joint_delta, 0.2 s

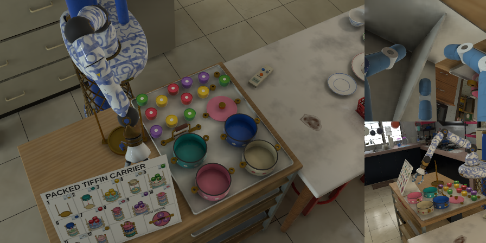R joints 27 49 27 96 -85 16 -18, 694 -93 94, 57 -9 -82, 14 99 -1, 55, tips 0 -36 146, 31 17 146, -31 18 146. Torso joints 581. Base. Camera 1308 -245 1419, -49 25 -84, 46 89 -1

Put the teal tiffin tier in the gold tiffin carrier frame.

R498500497500494498506501i501500500m499501500 B500500500
